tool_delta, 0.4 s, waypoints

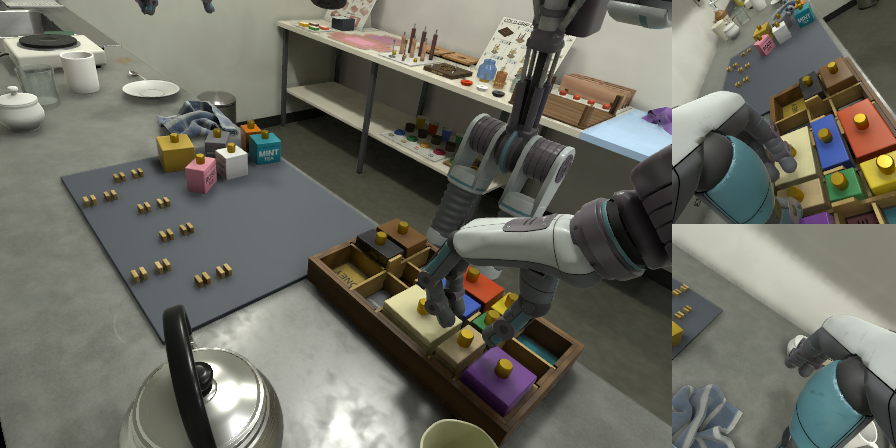R -342 176 1085, 0 100 0, -76 0 -64, 119, tips 21 -14 152, 30 130 154, 6 130 155. L 189 341 333, -2 100 1, 78 2 -62, 28, tips 21 -33 153, 34 -81 155, 9 -82 154. Base. Camera 1339, 6 56 82, 99 -10 0

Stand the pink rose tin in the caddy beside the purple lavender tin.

R500500500t500500500 L506444478500500492499t500499500i500499500m500500500 B500500500
